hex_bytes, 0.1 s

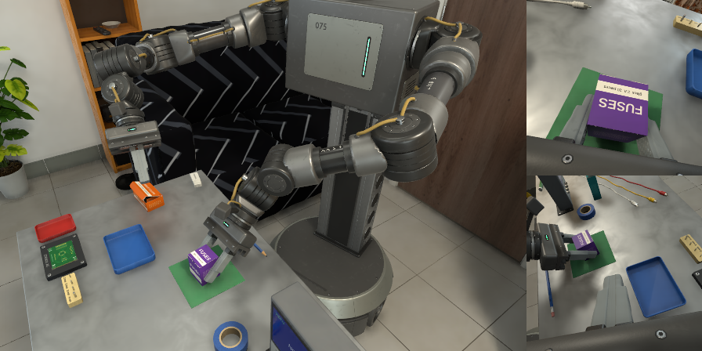R -263 461 644, 30 65 -70, -92 0 -39, 0. L -126 601 509, -58 65 -49, -65 0 76, 46. Base. Camera 624, 0 58 82, 100 0 0

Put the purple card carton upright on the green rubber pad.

800800800800800800FFF8008008008008008009C8800800800
